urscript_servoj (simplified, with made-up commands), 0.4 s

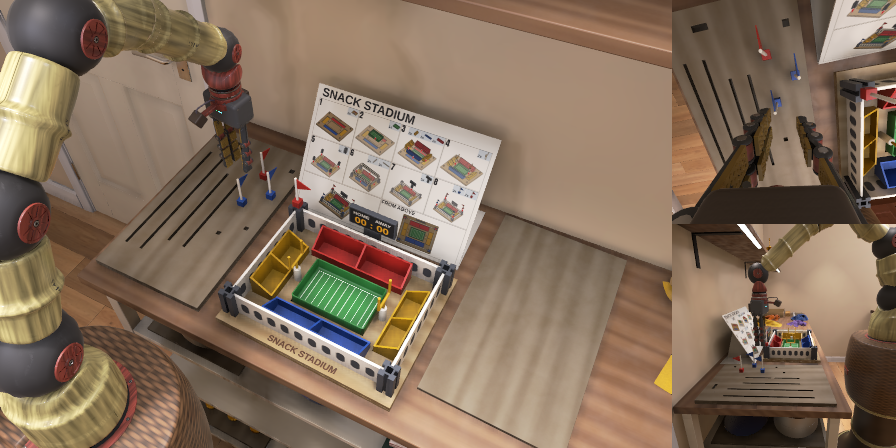R joints -11 17 29 84 0 49 18, 621 119 171, 0 0 -100, -10 -99 0, 33. Torso joints 280. Base. Camera -91 -569 1085, 55 34 -76, 51 -86 -1
servoj([-0.1983, 0.2971, 0.5121, 1.4697, -0.0050, 0.8594, 0.3057])
rq_move(191)
set_torso([0.280])
set_base([0.000, 0.000, 0.0000])

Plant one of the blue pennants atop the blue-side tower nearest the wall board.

servoj([-0.2234, 0.3280, 0.5307, 1.4617, -0.0063, 0.8165, 0.1715])
set_base([0.000, 0.000, 0.0001])
